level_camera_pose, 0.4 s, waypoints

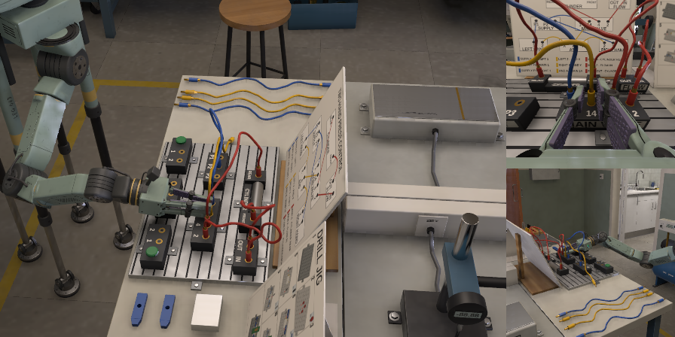R -134 1124 1086, 98 19 -9, -9 0 -100, 20. Base. Camera 1199, -1 68 73, 100 2 0
R466781522598519491491500400020 B500500500

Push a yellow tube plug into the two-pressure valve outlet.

R452771525595530489489500401020
